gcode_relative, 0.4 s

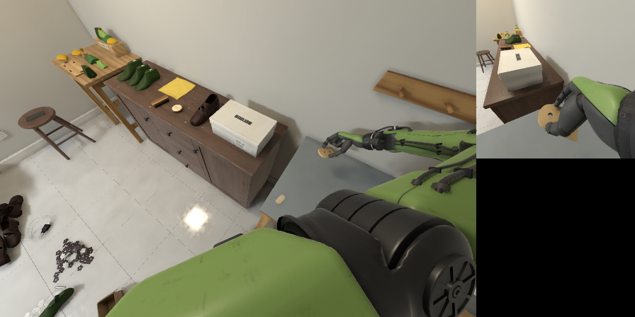R 343 -557 151, 5 52 -85, 98 -17 -5, 24, tips 15 20 124, 15 74 125, 6 45 63, -10 43 56. Base. Head -22 58. Camera 114 -26 740, 49 -20 -85, -38 -93 0

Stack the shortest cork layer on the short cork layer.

G91 G1 X11.2 Y102.1 Z-15.9 A3.7 B0.9 C4.6 S8.8
M100 (thumb) -0.9 0.0 0.1
M100 (index) -0.1 -0.2 0.1
